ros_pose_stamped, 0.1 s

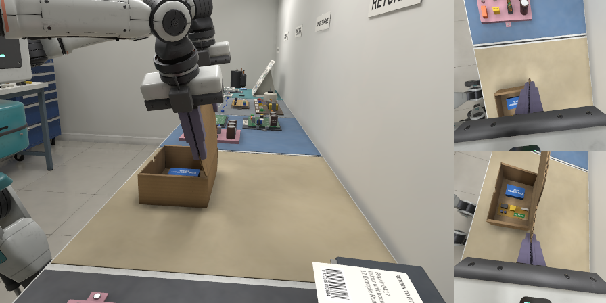R 611 -19 141, 10 43 -90, 98 11 16, 2. L 573 277 179, 14 19 -97, 98 10 16, 2. Base. Camera 762 -622 332, -15 94 -29, 98 17 4
right_pose: {position: {x: 0.6108, y: -0.0187, z: 0.1415}, orientation: {x: -0.638, y: -0.737, z: -0.199, w: 0.106}}
right_gripper: {position: 0.0021}
left_pose: {position: {x: 0.5726, y: 0.2766, z: 0.1794}, orientation: {x: -0.660, y: -0.742, z: -0.116, w: 0.011}}
left_gripper: {position: 0.0018}
base: {forward: 0.0000, left: 0.0000, turn_left: 0.000}

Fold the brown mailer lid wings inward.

right_pose: {position: {x: 0.6097, y: -0.0189, z: 0.1415}, orientation: {x: -0.649, y: -0.726, z: -0.202, w: 0.105}}
right_gripper: {position: 0.0000}
left_pose: {position: {x: 0.5717, y: 0.2764, z: 0.1800}, orientation: {x: -0.650, y: -0.751, z: -0.115, w: 0.011}}
left_gripper: {position: 0.0000}
base: {forward: 0.0002, left: 0.0000, turn_left: 0.000}
